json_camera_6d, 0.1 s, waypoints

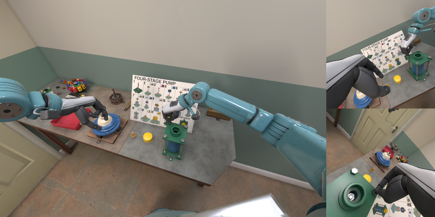R 32 64 621, -1 69 72, -97 -18 16, 0, tips 9 48 118, 18 44 120, 6 45 63. L -214 48 433, 33 71 62, -23 70 -68, 15, tips 15 -26 125, 15 -68 126, 7 -44 74. Base. Camera 684, 0 -70 -72
{"right": {"position": [0.032, 0.064, 0.621], "rotation": [-0.243, 0.701, -0.671, -0.970, -0.182, 0.160], "gripper": 0.000, "thumb": [0.009, 0.048, 0.118], "index": [0.018, 0.044, 0.120], "middle": [0.006, 0.045, 0.063]}, "left": {"position": [-0.214, 0.048, 0.433], "rotation": [0.914, -0.080, -0.398, -0.234, 0.697, -0.678], "gripper": 0.015, "thumb": [0.015, -0.026, 0.125], "index": [0.015, -0.068, 0.126], "middle": [0.007, -0.044, 0.074]}, "base": [0.000, 0.000, 0.000]}

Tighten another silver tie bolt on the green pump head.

{"right": {"position": [0.031, 0.064, 0.622], "rotation": [-0.244, 0.700, -0.671, -0.970, -0.183, 0.161], "gripper": 0.000, "thumb": [0.015, 0.032, 0.124], "index": [0.015, 0.061, 0.125], "middle": [0.006, 0.045, 0.069]}, "left": {"position": [-0.215, 0.047, 0.434], "rotation": [0.912, -0.073, -0.403, -0.242, 0.698, -0.674], "gripper": 0.016, "thumb": [0.015, -0.026, 0.125], "index": [0.015, -0.068, 0.125], "middle": [0.006, -0.044, 0.074]}, "base": [0.000, 0.000, 0.000]}
